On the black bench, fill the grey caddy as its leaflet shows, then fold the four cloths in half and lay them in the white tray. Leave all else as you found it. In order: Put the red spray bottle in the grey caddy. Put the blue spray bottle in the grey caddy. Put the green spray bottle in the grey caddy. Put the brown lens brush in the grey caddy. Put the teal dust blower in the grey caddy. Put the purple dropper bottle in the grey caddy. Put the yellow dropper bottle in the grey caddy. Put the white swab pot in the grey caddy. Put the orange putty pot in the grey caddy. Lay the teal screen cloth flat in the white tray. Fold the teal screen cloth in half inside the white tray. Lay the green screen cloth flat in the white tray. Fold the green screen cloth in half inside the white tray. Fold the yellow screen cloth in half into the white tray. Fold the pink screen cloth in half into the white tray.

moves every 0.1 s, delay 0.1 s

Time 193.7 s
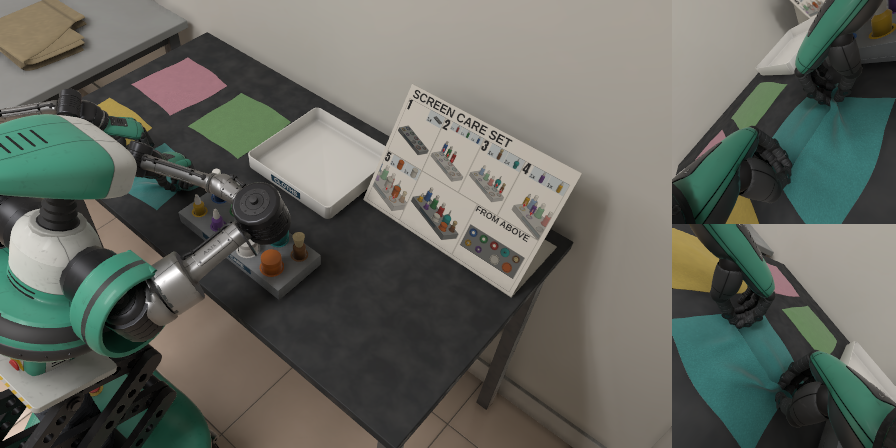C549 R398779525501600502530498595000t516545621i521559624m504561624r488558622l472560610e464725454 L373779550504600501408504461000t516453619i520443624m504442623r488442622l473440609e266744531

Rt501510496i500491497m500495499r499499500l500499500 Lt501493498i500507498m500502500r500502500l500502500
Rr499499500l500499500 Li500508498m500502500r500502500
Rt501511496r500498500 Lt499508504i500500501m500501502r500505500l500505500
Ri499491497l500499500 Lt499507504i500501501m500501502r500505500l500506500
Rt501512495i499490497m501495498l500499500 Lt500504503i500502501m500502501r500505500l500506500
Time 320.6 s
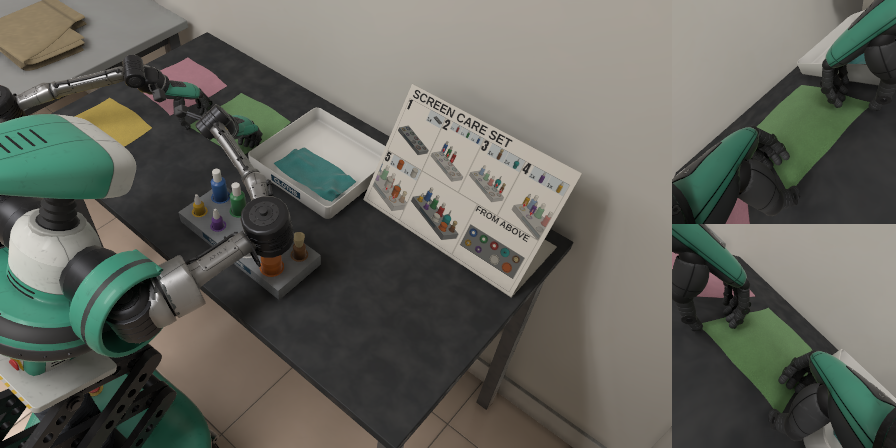C549 R434779560494599510540494592038t515521624i521574625m504574625r487574622l472576609e466736456 L405779586512599496416507446039t515480625i521427626m504426625r488425622l472424610e298743552

Rt499499501
R500501500 L500500500499500501500
R500502500499500501500 L500501500499500502500
R500503500498500501500 L500502500499500502500
R500504500t500498500
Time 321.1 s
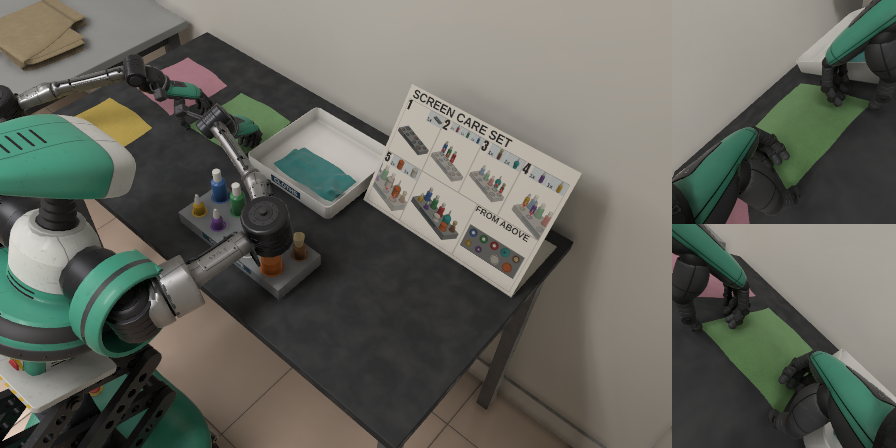C549 R434779560494599509540494592038t515521625i521574625m504574625r487574622l472576609e466736456 L405779586510599495416506446038t515480624i521427626m504426625r488425622l472424610e299743552

R500504500499500500500
Rt500501500i500498500m500498500r500498500l501498500 Lt500498500i500502500m500502500r500503500l500501500
R501503501t500503500i500499500m500499500 L501501501t500496499i500503499l500503500
R501503502t501509499i500497500m500499500r500496500l500496500 L502501501t501490498i500506499m500503499r500504500l500504500
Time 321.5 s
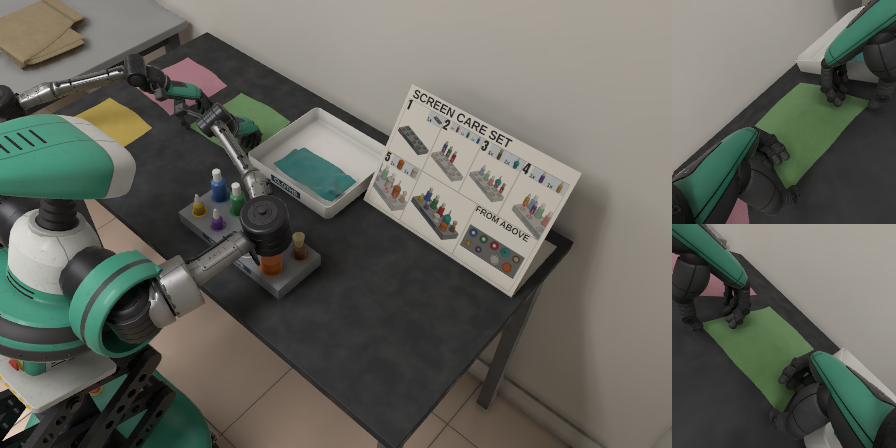C549 R433779560493599507540496592036t515522624i521573625m504573625r487573622l472575609e465736457 L405779586509599494416505446037t515479624i521428626m504427625r488427622l472424610e299742553

R501503503501500499500t501516497i500493499m500497499l500497500 L503501502t501484497i500508499m500504499
R502503503t502517496i500493499m500496499r500496500l500496500 Lt501486497i500507499m500504499r500505500l500505500
R502503503t502518495i500492498m500495499 L502500502501500499500t501486496i500508498m500505499r500506500l500506500
R501501502501500500500t501514496i500493498m500495499r500496500l500496500 L502499501t501489497i500508498m500506499r500506500l500506500
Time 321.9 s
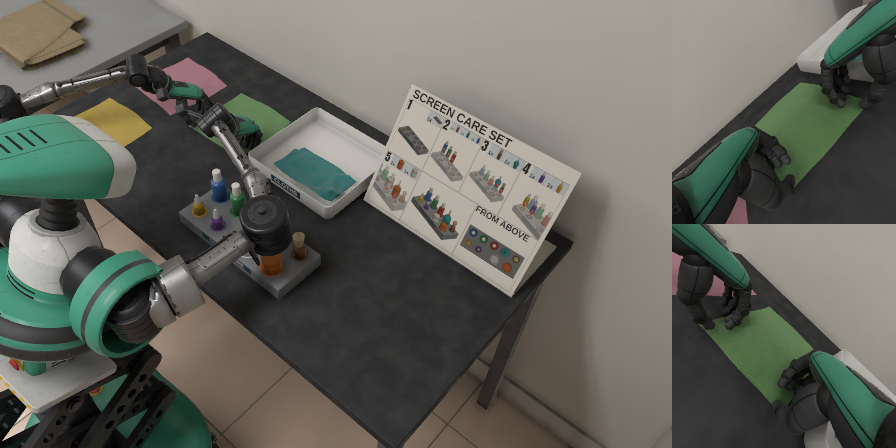C549 R434780561494600508540496592020t516533622i521567624m504570624r487569622l472571609e465737457 L406779587509599494416505446017t516465622i521435624m504431624r488431622l472428610e300743553

R501500501501500500500i500494499m500496500r500496500l500496500 L502499501t501492498r500504500l500505500
R501500501i500496500m500496500r500496500l500496500 L502499501t498512505i500496503m500501502r500501500l500501500
R501500502501500500500t500503500i500496500m500496500r500496500l500496500 L502500501500500499500t498512505i500494503m500498502r500503500l501503500
R501500502t500503500m500496500r500496500l500496500 Lt499504502i500499501m500500501r500504500l501503500
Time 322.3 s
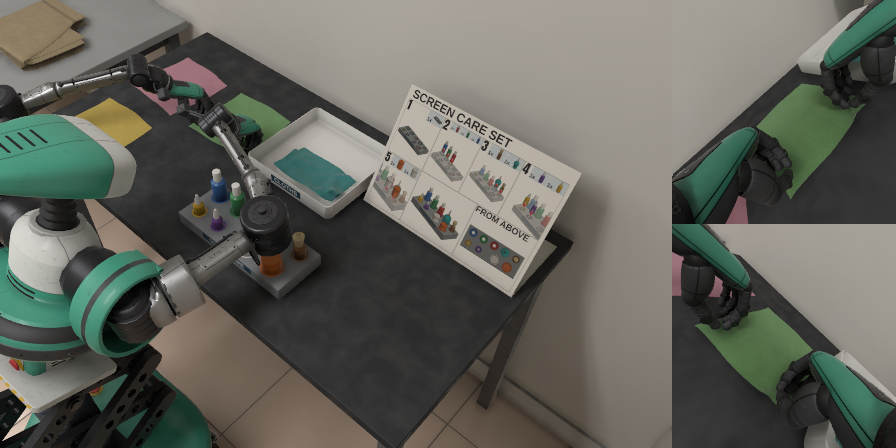C549 R434780562494599509540494592001t517546619i521559623m504565624r487565622l472567609e465737457 L407779587510599495416506446004t516458620i521441624m504436624r488437622l472435610e301743553

Ri500497499m500496500r500496500l500496500 L501500500t500506501i500499500m500501500r500499500l500499500
Rt500500501i500498500r500497500l500497500 Lt500507501
Rt499496502i500499501m500499501r500497500l500497500 Lt500508502
Rt499494503i500501501 Lt500507502
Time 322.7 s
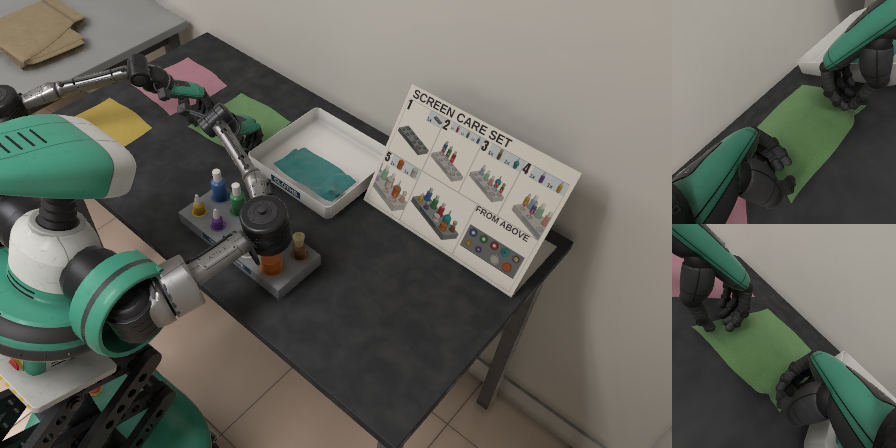C549 R435780563494599510539494592000t517546620i521558624m504561624r487560622l472561609e465737457 L408779588511599495416507446015t515467623i521437625m504437625r488436622l472435610e301743553

Rt499494503r500498500l500498500 Lt500507502
Rt499495502r500498500l500498500
Rr500498500 Lt499507501
R500501500t499496501 L499501500i500499500
R500501501t499495501i500501501r500502500l500502500 L499499500t499507501
R500501502500500499500i500503501m500502501 L499497500t499507501m500499500r500499500l500499500
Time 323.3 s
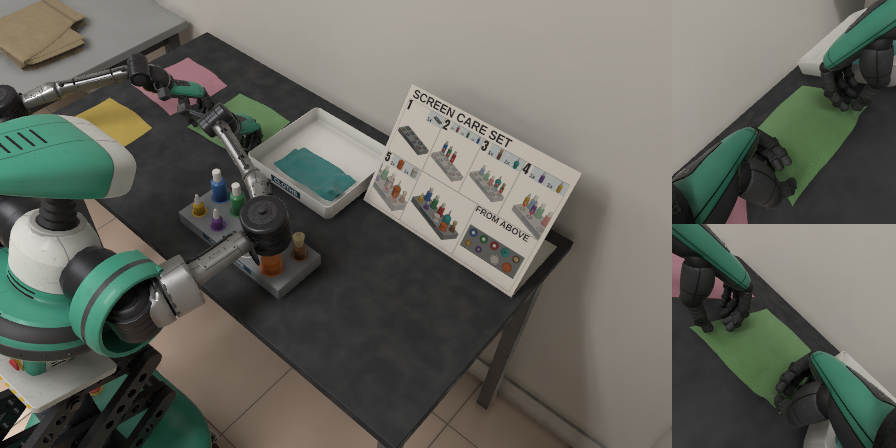C549 R435779563494599510539494592004t516541623i521559624m504561624r487557622l472558609e465737457 L408779588511599495416507446017t515469624i521437625m504437625r488436622l472434610e301743553

R501501502501500499500t500500501i500501500m500501500r500500499l501500500 L500495500t500506501
Rt501507499i500496499m500499500r500499500 L500495500t500503500i500497500m500496500r500496500l500496500
R501502502t502514495i499492498m500496499l500499500 L500497502499500502500t501499499
R501502503t502518493i499491497m500495499r500499500l500499500 L500499503t500500499i500495500m500495500r500495500l501495500
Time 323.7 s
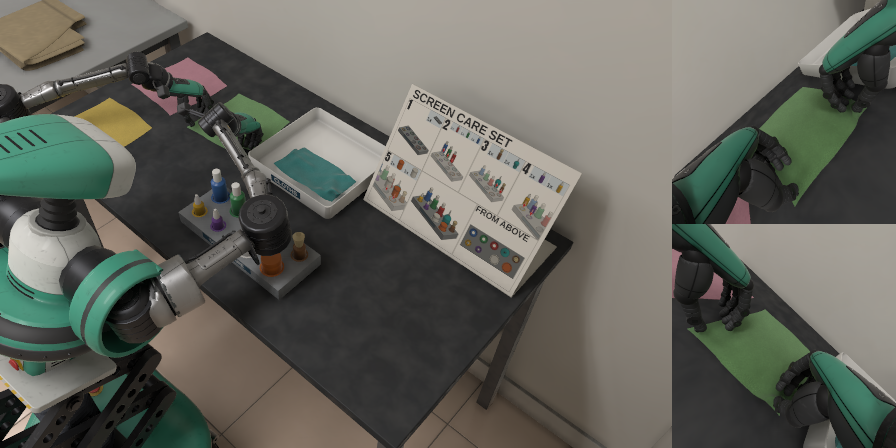C549 R435779563495599510539493592006t516540624i521560625m504561625r487557621l473559609e465737458 L407777588511599495416506446026t515476625i521435625m504435625r488434622l472433610e301742553

R501501503501500500500i499493497m500496499r500498500l500498500 L502499503i500496500m500496500
L502499502t500503500i500495500m500496500r500496500l500496500
R501500501i500493498m500497499 L503499502t500504500i500496500m500496500r500496500l500496500
L503500502t500504500i500496500m500496500r500496500l500496500
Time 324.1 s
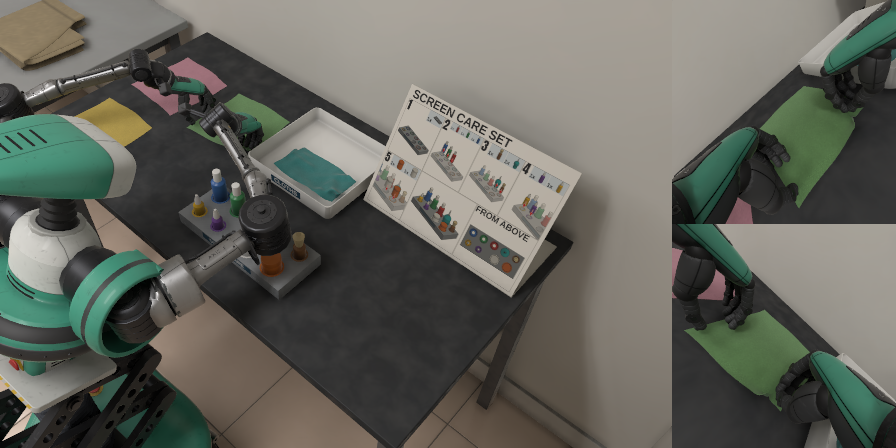C549 R435780564495599511540492591000t516547621i520556624m504557624r487556622l473557609e464737458 L408777589509599494416504446032t515477624i521430625m504430625r488429622l473427610e303742554

Rt501511495 L503500502t500505500i500495500m500495500r500495500l500495499
Rr500499500 L503500502
Rl500499500 L503500502t500505500i500495500m500495500r500495500l500495500
L503500502
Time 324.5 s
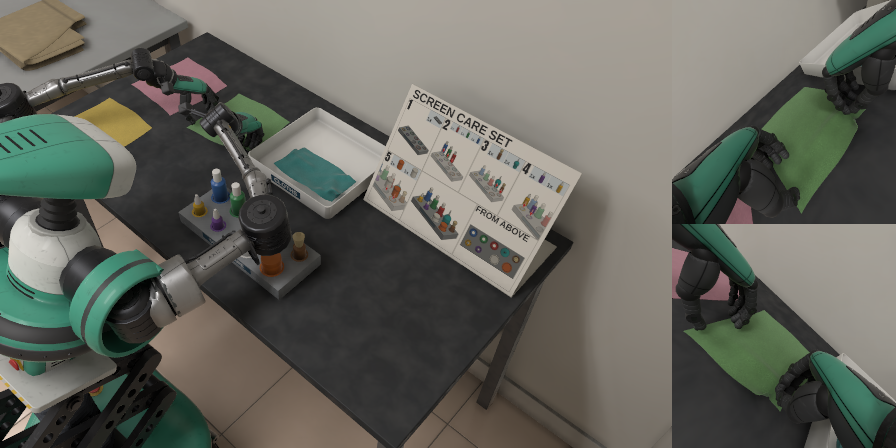C549 R435780565495599511540492591000t516548621i521556624m504557624r487555622l473557609e464737458 L409777590509599494416504446043t515482624i521424625m504424625r488423622l472422609e304742554

Rm500497499 L503499502t500506500i500495500m500495500r500495500l500495500
Ri500493497 L503499501t501504500i500497500m500497500l500497500
L503500501t501506500i500494500m500495500r500494500l500495500
L503500502t500503500i500497500m500497500r500497500l500497500
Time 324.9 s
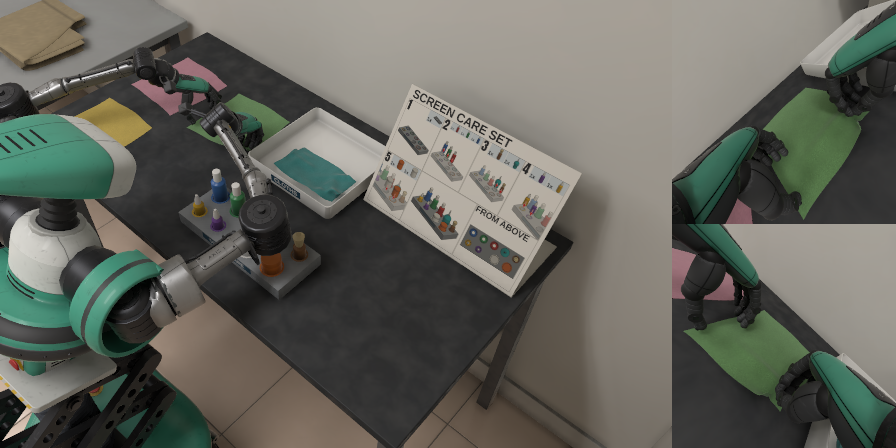C549 R435780565495599511540492591000t516548621i521556624m504557624r487554622l473556609e464737458 L410777590509599494416504446054t515488624i521419625m504419625r488418622l472416609e306742554

L503500502t500506500i500494500m500494500r500494499l501497500
L503499502t500503500i500497500m500497500r500497499l500497500
L503499502t500506500i500494500m500494500r500494500l500494498
L503499502t500504500i500497500m500497500r500497500l500497499
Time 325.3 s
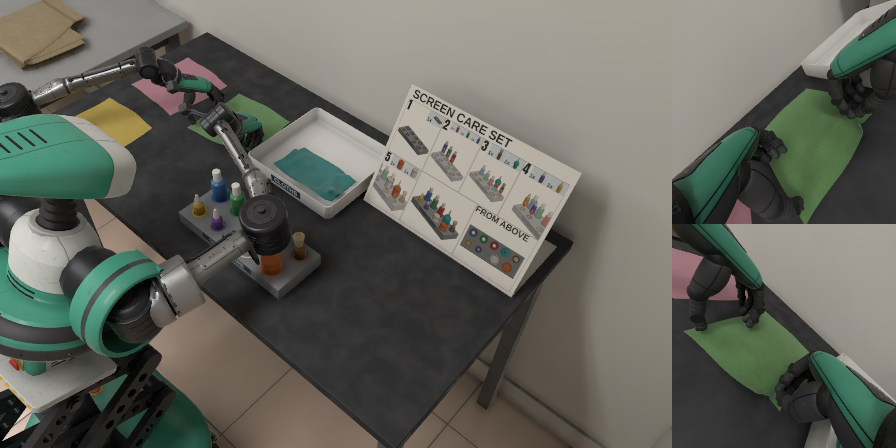C549 R435780565495599511540492591000t516548621i522556624m504557624r487554622l473556609e464737458 L412777591509599494416504446065t515493624i521413625m504413625r488412621l472411609e307742554

L503500501t500507500i500494500m500493500r500494500l500494498
L502500501t500504500i500497500m500496500r500497500l500496498
L502500501t500505500i500495500m500495500r500495500l500495498
L502499501m500497500
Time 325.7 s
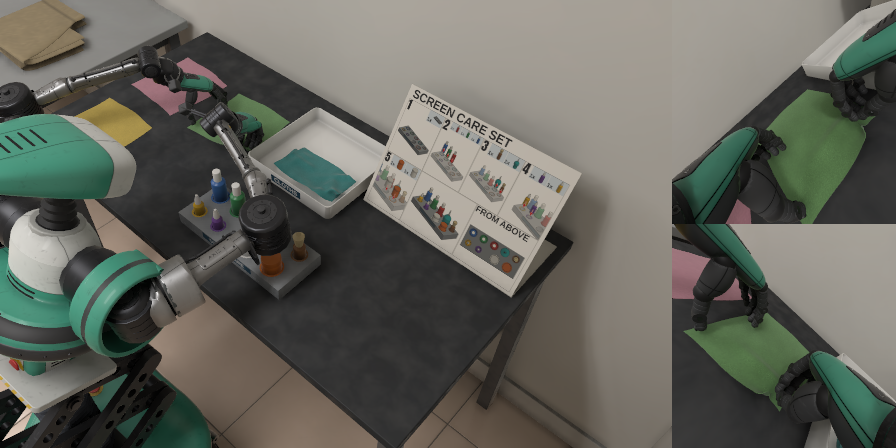C549 R435780565495599511540492591000t516548621i522556624m504557624r487554622l473556609e464737458 L413777592509599494416504446078t515500624i521407625m504407625r488406622l473407608e309742555

hold
L500501500
L499503500e499497500
L499505500l500499500
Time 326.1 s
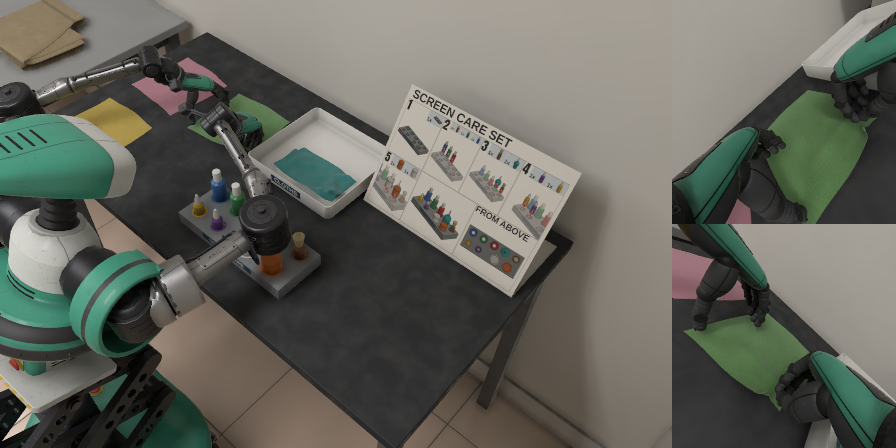C549 R435780565495599511540492591000t516548621i522556624m504557624r487554622l473556609e464737458 L413777592509599494416504446083t515502624i521404625m504404625r487404622l473403606e309742555

Rt501511495 L500504500
L500503500
L500503500
hold
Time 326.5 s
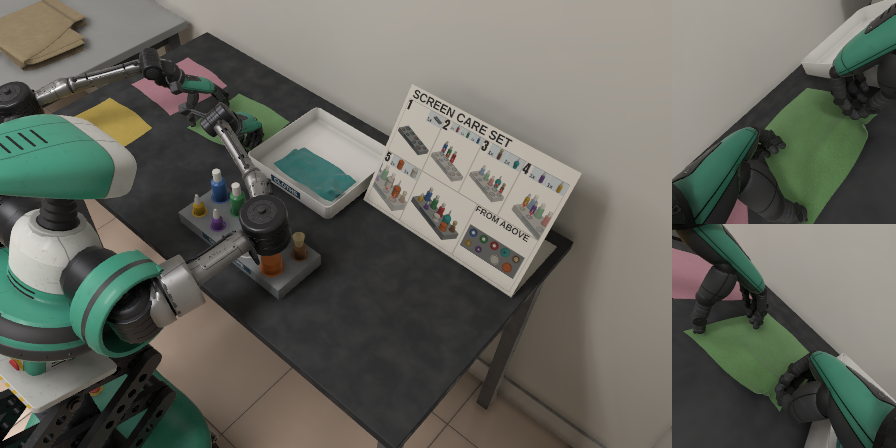C549 R435780565495599511540492591000t516548621i522556624m504557624r487554622l473556609e464737458 L413779592509599494416504446084t515503624i521404625m504404625r487403622l473404607e309742555

hold
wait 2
R500499501 L500502500499500501500
R500497501e499495500 L500502500499500502500
R500494500 L500502500499500502500t500501500
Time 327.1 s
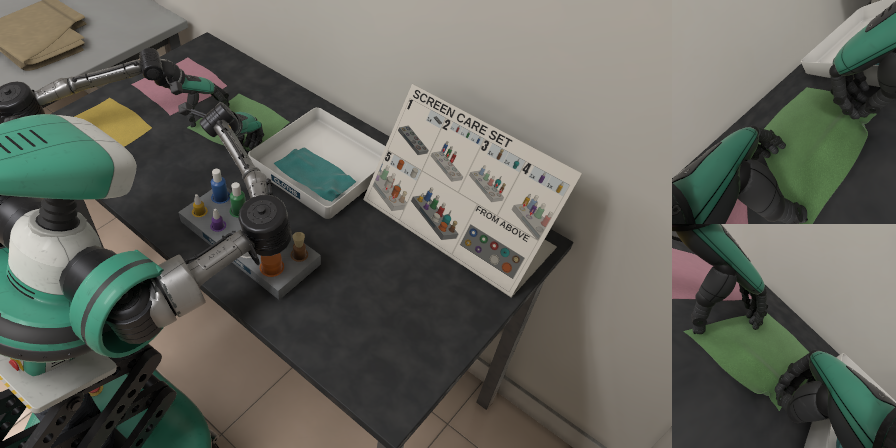C549 R435779565495599511540492591000t516548621i522556624m504557624r487554622l473556609e464737458 L413779592508599494416503446083t515502624i521404625m504404625r487403622l473404607e309742555

R500492500i499492497 L500502500499500501500
R500491500
R499492500
R500495500 L500502500500500501500
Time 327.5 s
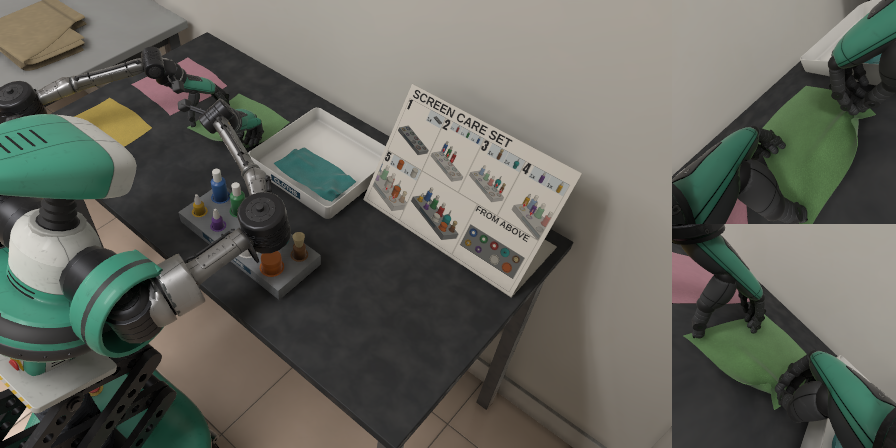C549 R435777565495599511540492591000t515549621i522556624m504557624r487554622l473556609e464735458 L413779592506600492416501446083t515502625i521404625m504404625r487403622l473404607e310741555

hold
hold
Rm501497499
Lm500499501
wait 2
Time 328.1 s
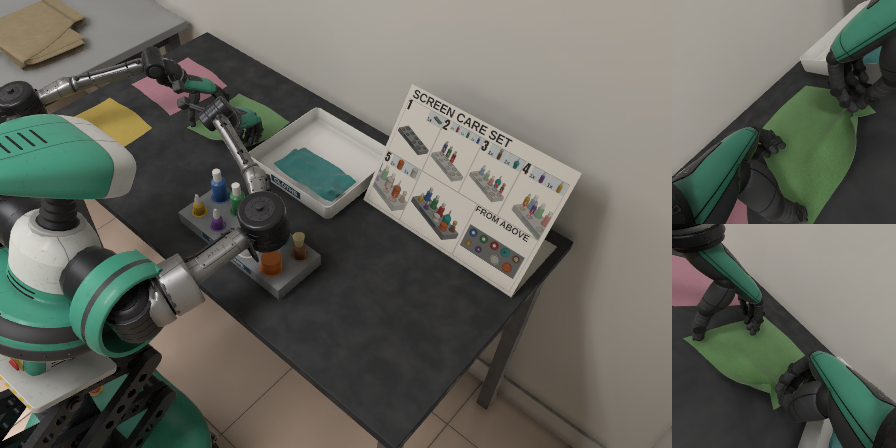C549 R435776565495599511540492591000t515550620i522557624m504557624r487554622l473556609e464735458 L413779592506600493416501446084t515503625i521404625m504404625r487403622l473404607e310741555

hold
hold
hold
Lm500498500
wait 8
Lm500498500
hold
Lt500500499
hold
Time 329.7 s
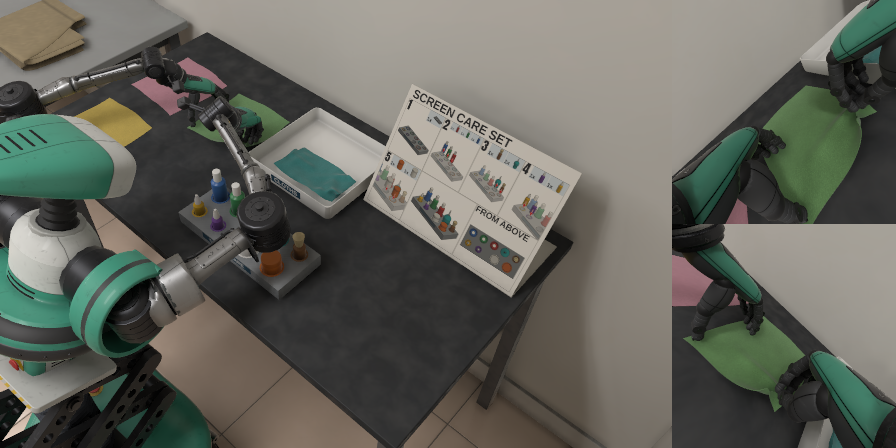C549 R435776565495599511540492591000t515550620i522557624m504556624r487554622l473556609e464735458 L413779592506600493416501446084t515503625i521404625m504404625r487403622l473404607e310741555

hold
L501502500t500498500i500501500m500500501r500502500l499500500
L502502501t500493501i500502500m500501500r500506500l500504502
L502502501t500487501i500505500m500503500r500506500
L502503501t500484501i500507501m500504500r500505500l500503501
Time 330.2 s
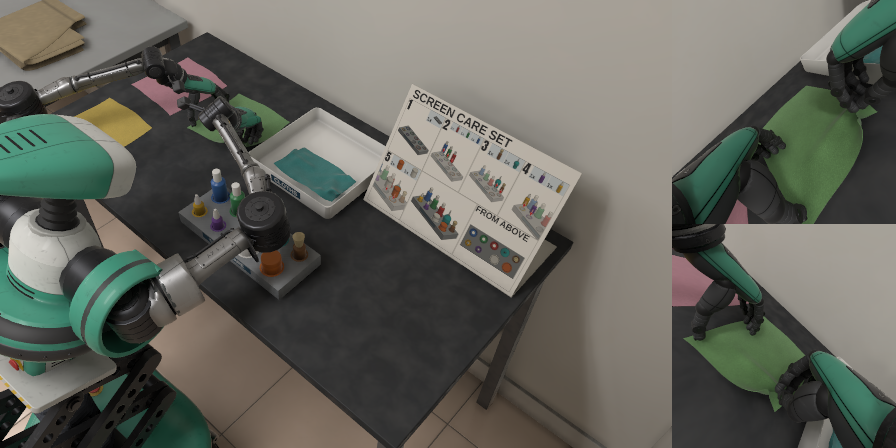C549 R435775565495599511540492591000t515550620i522557624m505556624r487554622l473556609e464735458 L413779592506600493416501446082t515502624i521405626m504405625r488405622l472405607e311741555

L502502501t501478499i500511500m500507500r500503500l500503501
R500500500 L503503501t501478498i500510500m500508500r500503500
L503503502t501481498i500509500m500508500r500505500l500504501
Li500508499m500510499r500509500l500509500
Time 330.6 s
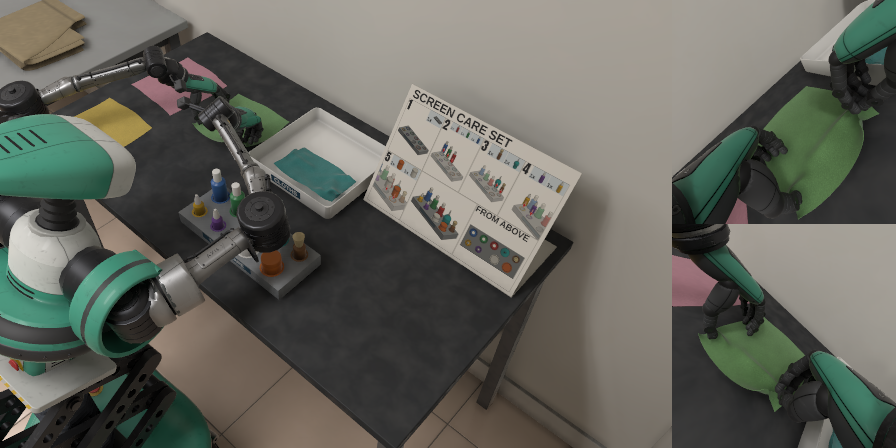C549 R435775565495599511540492591000t515550620i522557624m505556624r487554622l473556609e464735458 L414779593506600493416501446053t516482624i521417626m504410625r488411622l473410609e312741555

L501502500t500498500m500510500r500511500l500511500
Lt499502500m500510500r500510500l500509500
Lt499504500m500506500r500505500l500504500
L499502500t499509501i500496500m500501500r500497500l500497501
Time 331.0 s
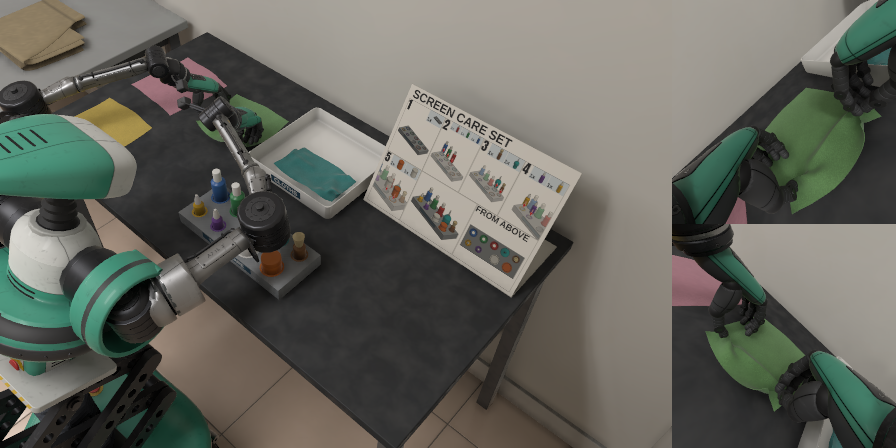C549 R435776565495599511540492591000t515550620i522557624m505556624r487554622l473556609e464735458 L415779593506600493416501446037t516473623i521424625m504418625r488423622l473422609e313741555

L500502500t500516502i500491501m500496501r500490500l500490500
Lt500516501i500490501m500495501r500489500l501493500
Lt500516500m500494500l501496500
L499503500t500514500m500495501l500496499
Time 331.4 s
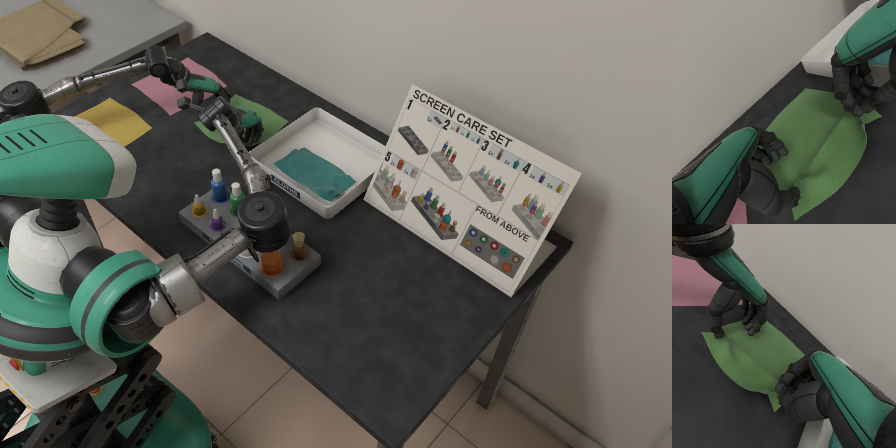C549 R435775565495599511540492591000t515550620i522557624m505556624r487554622l473556609e464735458 L416779593506600493416501446052t515483624i521416626m504417625r488416622l473415610e313741555

Lt500511500m500495501
Lt500508500m500495501
Lt499500500i500499500m500498501r500502500l499498499
Lt500487500i500503500m500502500r500506500l499503499
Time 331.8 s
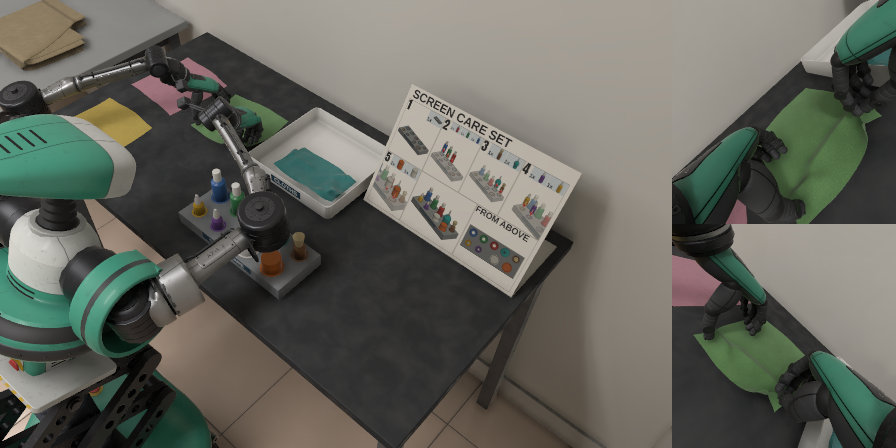C549 R435775565495599511540492591000t515550620i522557624m505556624r487554622l473556609e464735458 L415779593506600493416501446068t515497624i521414626m504415625r488413622l473414610e313741555

Lt501478499i500508500m500505500
Lt501474497i500510499m500506499
Lt501477497i500510499m500508499r500504500l500502499
L499503500t500488498i500507499m500510499r500508500l500507500
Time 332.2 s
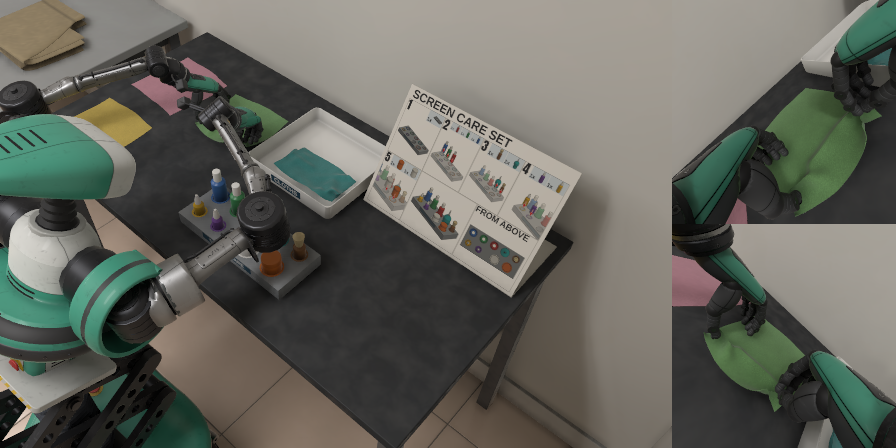C549 R435775565495599511540492591000t515550620i522557624m505556624r487554622l473556609e464735458 L415779593506600493416501446053t515486624i521419626m504417625r488418622l473418609e313741555

L498502499t500498500m500510500r500509500l500509500
Lt500503501r500508500l500508500
Rr500499500 Lt500505501m500506500r500506500l500505500
Lt499505501m500505500l500503500
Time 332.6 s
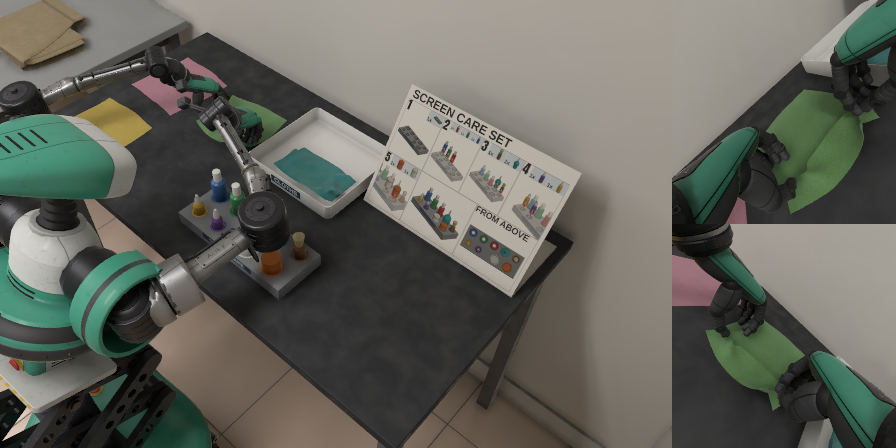C549 R435776565495599511540492591000t515550620i522557624m505556624r487554622l473556609e464735458 L415779593506600493416501446029t516470622i521428625m504425625r488428622l472426609e313741555

Lt499504501i500499500l500502500
Lt500504501
Lt500503501i500499501m500503500r500501500l500501500
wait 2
Lm500503500l500501500
Lt500503500r500499500l500499500
Lt500505501i500498500m500500501r500495500l500495500
L498503499t500506501i500497500m500498501r500492500l500492500
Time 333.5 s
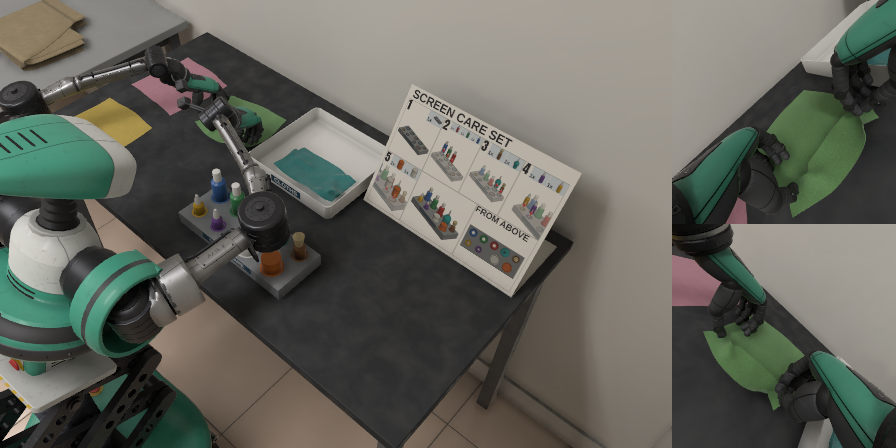C549 R435776565495599511540492591000t515550620i522557624m505555624r487553622l473556609e464735458 L415779593506600493416501446035t515476624i521427626m504426625r488432622l472430609e313741555

Lt500506500m500497500r500492500l500493500
hold
Lt499505500r500498500
Lt499506501
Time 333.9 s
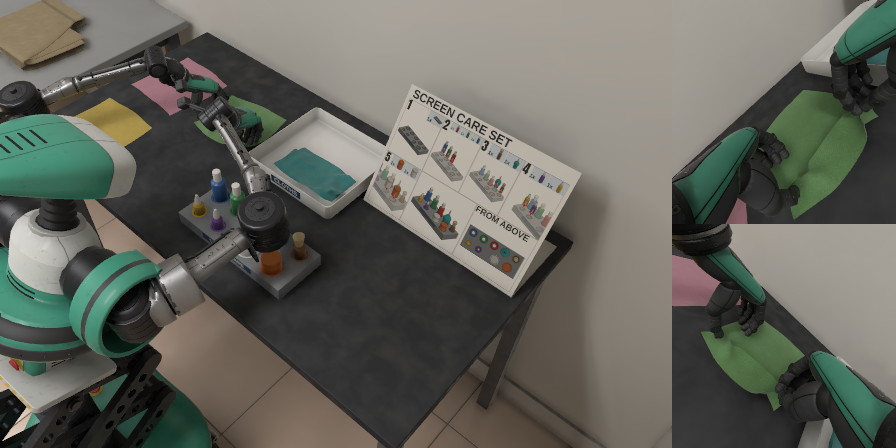C549 R435776565495599511540492591000t515550620i522557624m505555624r487553622l473556609e464735458 L415779593506600493416501446041t515480624i521424626m504424625r488423622l472422609e312741555

Lt499503501i500502500r500501500l500501500
Lt500501501r500506500l500505500
L498503499t500492499i500506499m500502500l500506500
L497503498t501483496i500509498m500505499r500505500
L497503498t501479495i500511498m500507499r500503500l500503500
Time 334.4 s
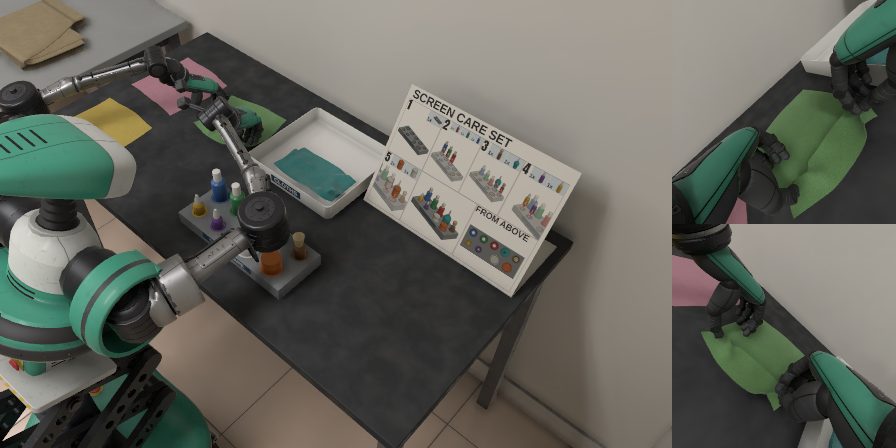C549 R435776565495599511540492591000t515550620i522557624m505555624r487553622l473556609e464735458 L415779593506600493416501446035t515476624i521428625m504423625r488428622l472427609e312741555

L496502498i499508499m500508499r500503500l500502500
L496502498t501491498i499506499m500508499r500504500l501503500
L496502498t500495499i500505499m500508499r500505500l501505500
L496502498t500496499i500505499m500507499r500505500l500505500
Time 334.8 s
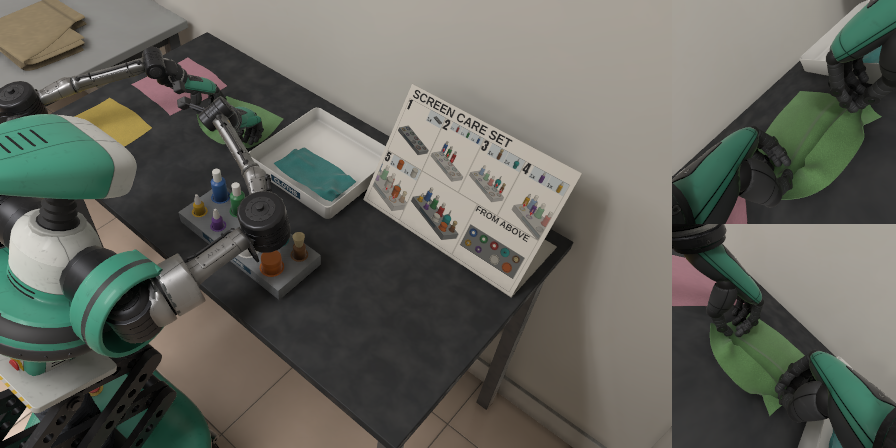C549 R435776565495599511540492591000t515550620i522557624m505555624r487553622l473556609e464735458 L414779592506600493416501446009t517458619i520438623m504429624r488432622l472429609e311742555

L496501498t500496499i500504499m500506499l500504500
Rt500492504i499500501m499500502r500496500l500497500 L497501498i500504499m500505500r500503500l500503500
Rt500493504i499498501m499498502r500497500 L498501498t500497499m500504500r500504500l500503500
Ri500497500m500497501 Lt500497499i500504499m500503500r500505500l500503500
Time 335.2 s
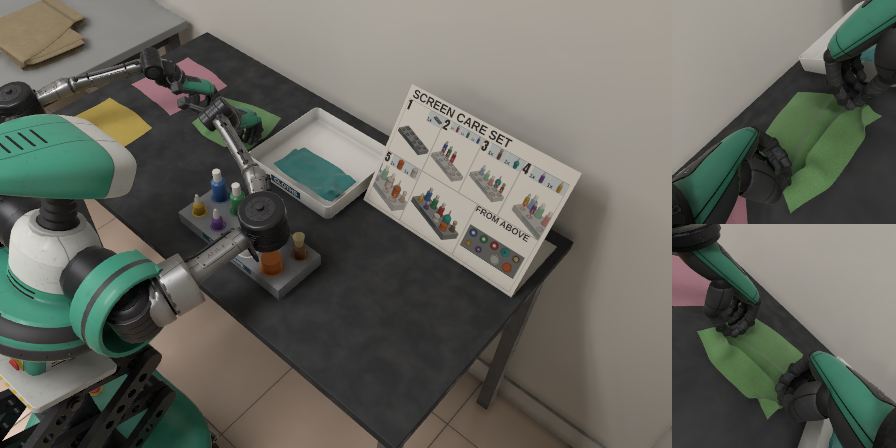C549 R435776565495599511540492591000t515547622i521557625m504555625r487552622l472554609e464735458 L412779592506600493416501446000t517454619i521443623m504437623r487436622l472436609e309742555

Ri500494500m500495500 Lt500496499m500503500l500503500
Rm500499500 Li500504499r500504499
Rt501508497i499495498m500498498 Lt501495499i500505499m500502500r500504499l500502500
Rt502512496i499494497m500497498 Li500506499m500502500r500504499l500502500
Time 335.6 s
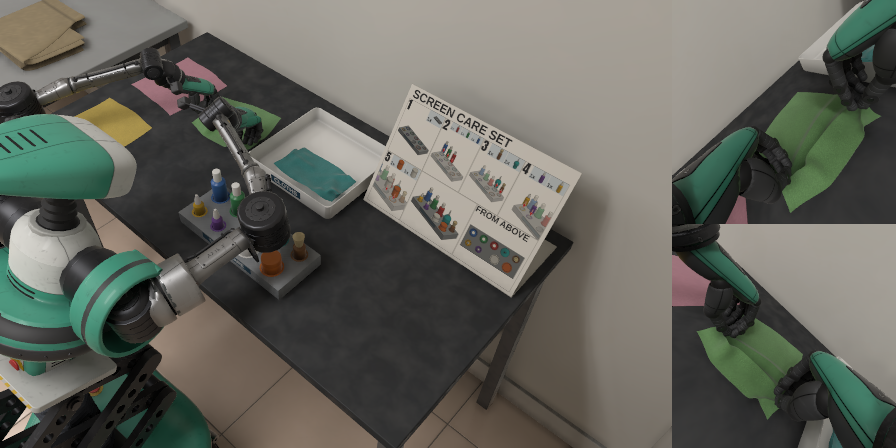C549 R435776565495599511540492591000t514543624i521553626m504552626r487551622l472553609e464735458 L412779592506600493416501446000t516453619i521443623m504441623r487439622l472439609e309742555

Rt501505499i500498499m500498500 Lt501495498r500504500
Ri500498499 L500499500500500500500t501494498i499507499m500502500r500504500l500502500
Li499507498m500503500
Lt501493498i499508498r500503500l500502500
Lt501492497i500508497m500503499r500503500l500502500
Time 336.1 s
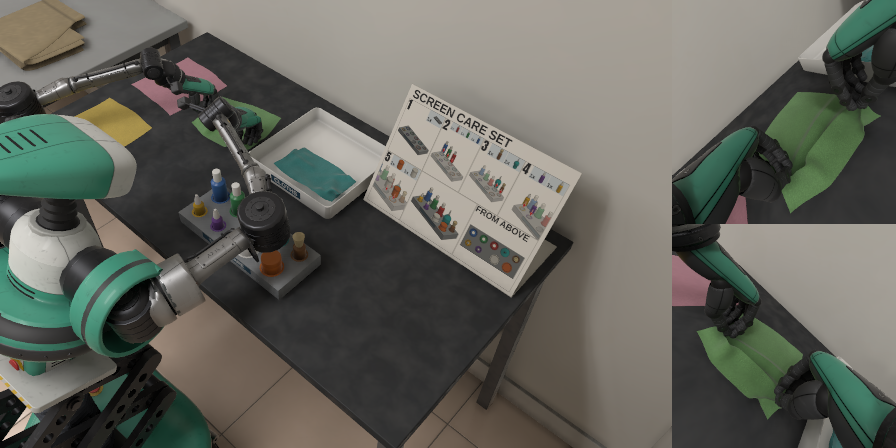C549 R435776565495599511540492591000t514544624i521554626m504552626r487551622l472553609e464735458 L412779592506600493416501446000t516452620i521444624m504443623r487443622l472441609e309742555

Li500509497l500502500
Lt501494498i500508498m500502500l500502500
Lt501497499i500506498m500501500
Lt500498499r500501500
Lt500500501i499504499m500500501r500502500l501501500
Lt500503502i499502500m500499501
Lt500504502i500501500
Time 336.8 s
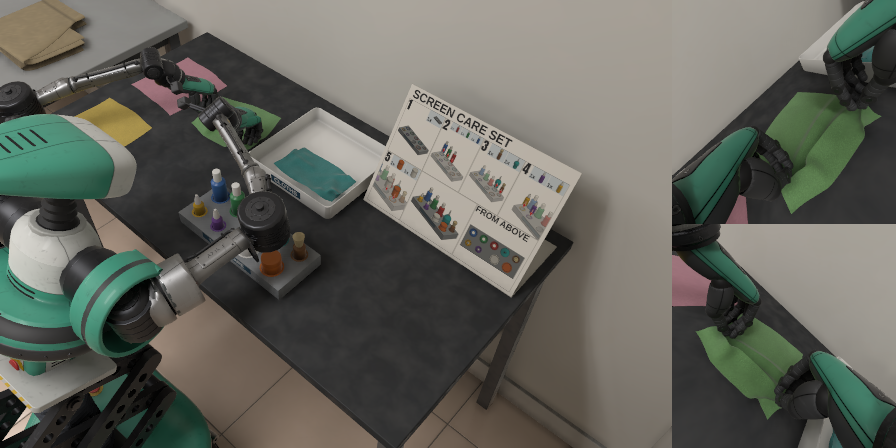C549 R435776565495599511540492591000t514544624i521554625m504552626r487551622l472553609e464735458 L412779592506600493416501446000t515454622i521444625m504445624r487447622l472445609e309742555

Ll500501500
Lr500501500
Lt500502501l500501500
Rt501503499
R500498500t501500499i500498499m500500499r500502500l500501500 L500498500t500503501i500499500m500498501r500498500l500498500
R500497500t501496500i500501500m500503500r500504500l500504500 L500495499t500505500i500497500m500497501r500493500l500494500
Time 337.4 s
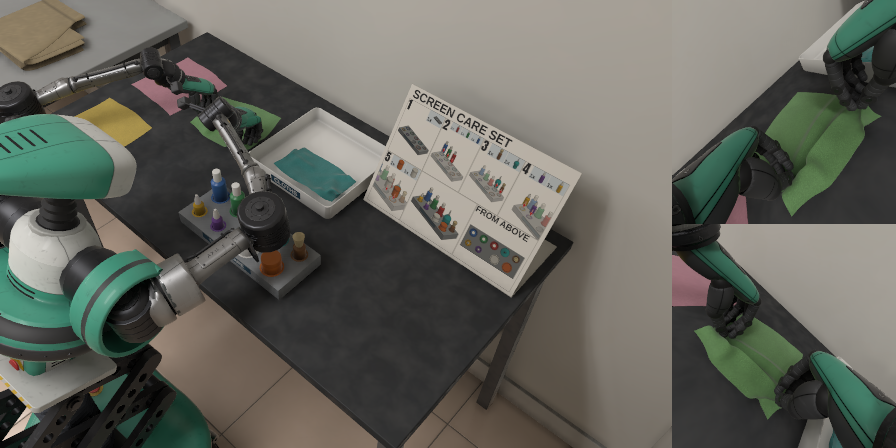C549 R435776565495599511540492591000t514544624i521554625m504552626r487551622l472553609e464735458 L412779592506600493416501446000t515459624i521445625m504444624r487449622l473446609e309742555

R500496500t501492500i500503500m500506500r500507500l500506500 L500492499t500507501i500496501m500497501r500492500
R500495499t500494501i500502500m500504500r500505500 L500490499i500496500m500497500r500493500l500493500
R499494499t500493500i500504500m500505500r500506500l500505500 L499490500l500496500
R499495499t500496500r500503500 L499491500t500503500i500497500m500497500r500497500l500496500
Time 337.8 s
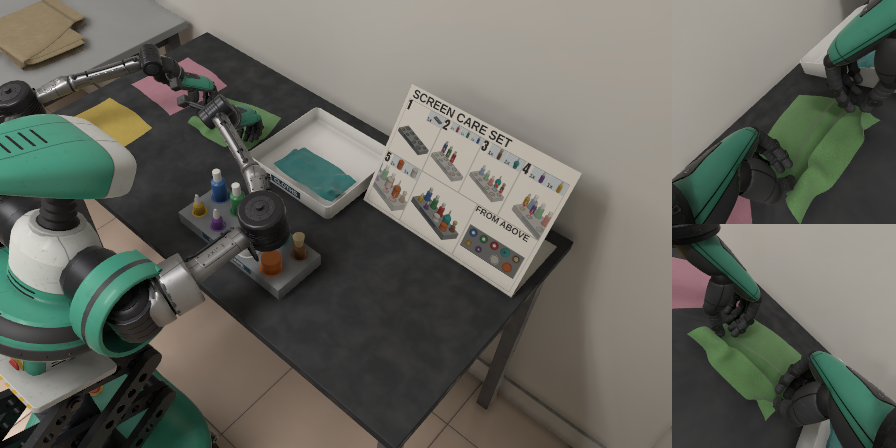C549 R435774565495599511540492591003t515538624i521556625m504556625r487557622l472558609e464734458 L412777591506600493416501446009t515465625i521441625m504441625r487441622l473440609e310741555

R499496500t500495500i500505500m500505500r500504500l500505500 L498493499
R500496499t500497500i500503500l500503500 L498494498t500503499i500497500m500497500r500497500l500497500
R499496499499500500500t500496500i500504500m500504500r500504500l500504500 L498495498t500503500i500497500r500497500l500497500
R499497499499501501500t500497500i500503500l500503500 L498496498500501499500t500503500i500497500m500497500r500497500l500497500
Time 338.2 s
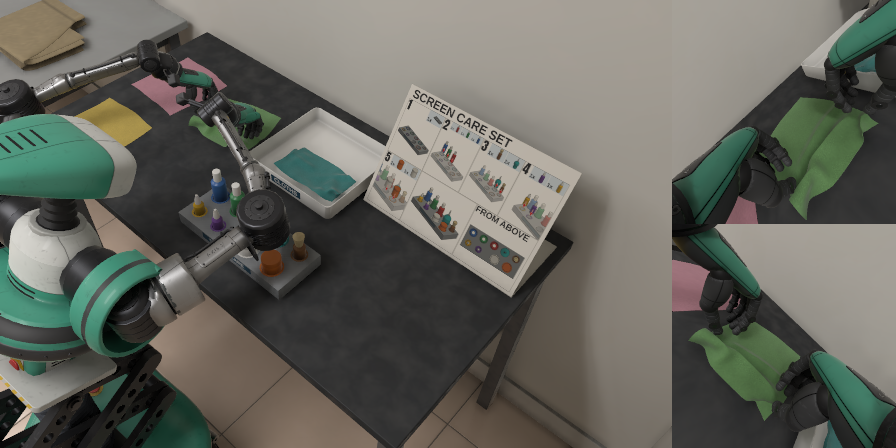C549 R435772565495599511540492591014t515532624i521561625m504562625r487562622l472564609e464734458 L412773591506600493416501446016t515468624i521438625m504437625r487437622l472435609e309740555

R499497499499501501500t500496500i500505500m500504500r500505500l500505500 L498497497t500504500i500497500m500497500r500497500l500497500
R499497499t500497500i500503500l500503500 L497498497t500504500i500497500m500496500r500496500l500496500
R499497499499500500500t500495500i500504500m500505500r500505500l500504500 L497497497501500499500t500504500i500496500m500496500r500496500l500496500
R499497499r500503500 L497497497t500503500r500497500l500497500
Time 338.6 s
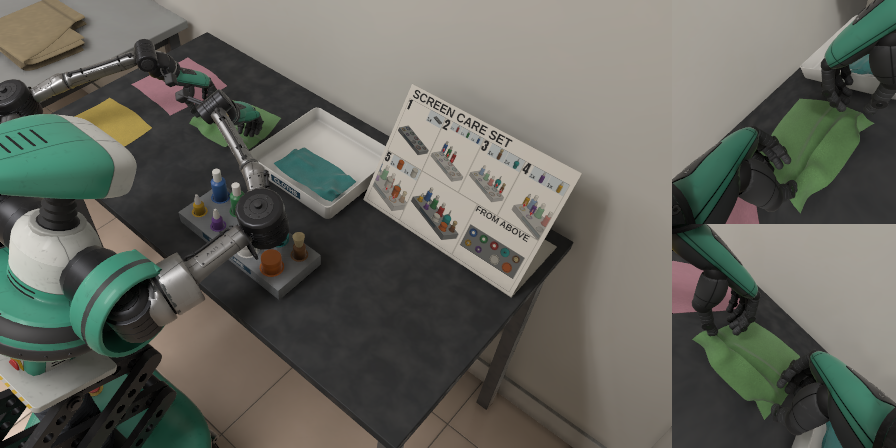C549 R435771564494599510540494591023t515528624i521566625m504566625r487567622l472568609e463733458 L411772590506600493415502447024t515473624i521434625m504433625r487433622l472431609e308740554

R499497499499500501500t500495500i500504500m500504500r500504500l500504500 L497497497t500504500i500496500m500497500r500497500l500496500
R499497499499501501500i500503500l500503500 L497497498500501500500t500504500i500497500m500497500r500497500
Rt500496500i500505500m500504500r500504500l500505500 L497497498t500504500i500496500m500496500r500496500l500496500
R499497499499500500500 L497498498t500503500i500497500
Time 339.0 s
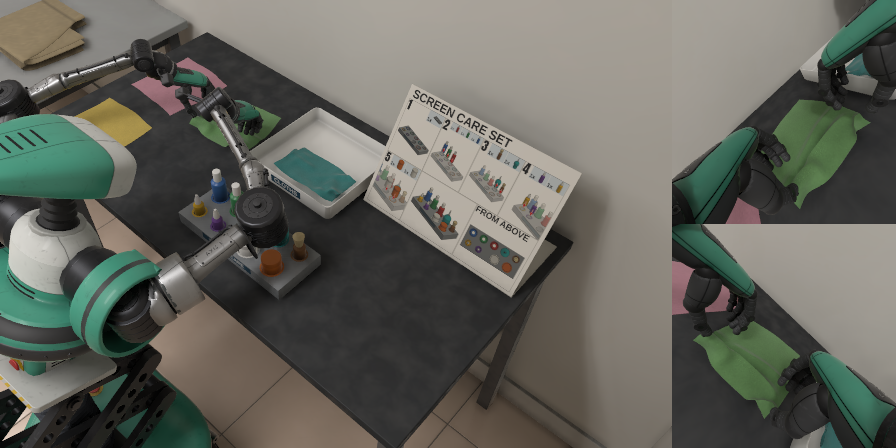C549 R435770564493599508541495591032t515523624i521570625m503570625r487571622l472572609e463733459 L410771589507600494415503447032t515476624i521430625m504430625r487429622l472427609e306740554

Rt500497500i500503500m501503500r500503500l500503500 L498498498500500499500t500503500i500497500m500497500r500497500l500497500
R499498500499500500500 L499498498
Rm500501500
hold
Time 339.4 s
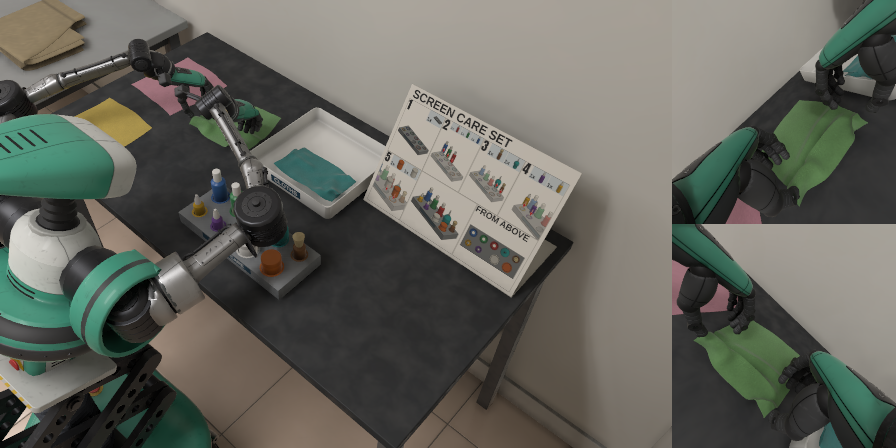C549 R434770564493600507541497591039t514520624i521574625m504574625r487575622l472576609e462732459 L409770588508599494415504447039t515480624i521426625m504426625r487425622l472423609e305740554

hold
R500501499500498500500 L499501500500498500500t501498500r500501500l500501500
R500502499500496500500t501501500m500499500r500499500 L498503500500496500500t500497500i500502500m500503500r500503500l500502500
R499504499500494501500t501500500 L496505500500494501500t500497500i500501500m500501500l500503500
R498506500500492501500l500499500 L496506500500493501500t500496500i500502500m500501500r500504500l500504500
